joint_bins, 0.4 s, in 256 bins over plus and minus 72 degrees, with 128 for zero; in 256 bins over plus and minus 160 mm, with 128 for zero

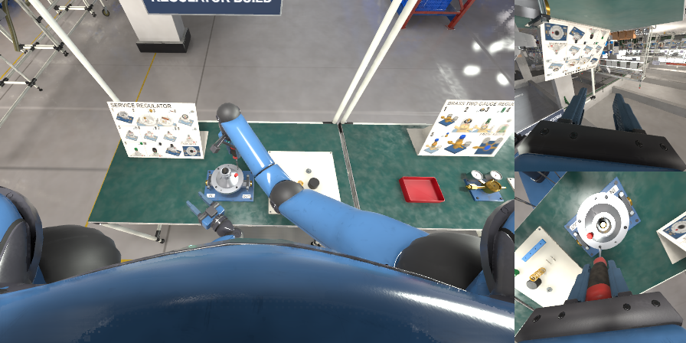R joints -35 35 69 0 -103 62, 536 102 239, 0 0 -100, 46 89 0, 30. L joints -46 -20 83 -89 -96 105, 346 258 176, 65 76 3, -75 63 22, 49. Torso joints 845. Base. Camera 93 1 942, 45 1 -89, 2 -100 0

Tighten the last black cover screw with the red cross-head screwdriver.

128 129 126 128 129 44 2 128 128 128 128 128 128 132 128 128 128 128
